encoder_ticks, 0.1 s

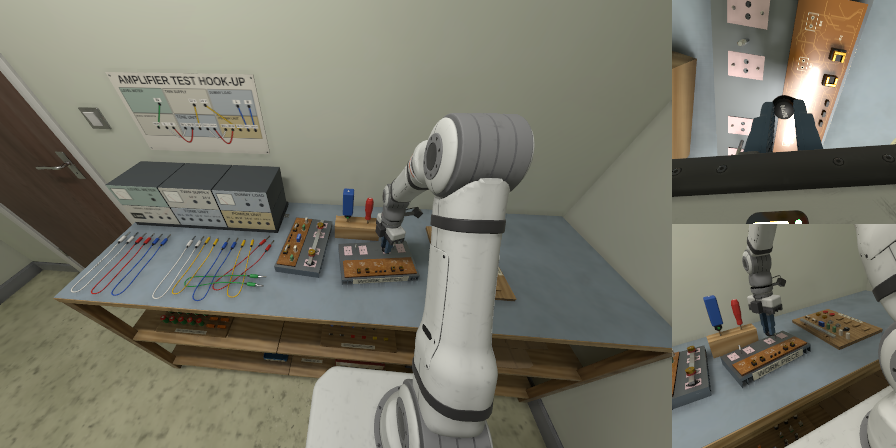R joints -3 28 111 -1 41 71, 549 24 108, 0 -1 -100, -92 -39 1, 19. Torso joints 531. Base. Camera 6 157 717, 73 6 -68, 9 -100 0
2013,2366,3315,2037,2515,2856,19,531,0,0,2048

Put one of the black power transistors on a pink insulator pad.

1952,2384,3282,2045,2525,3013,10,531,0,0,2048
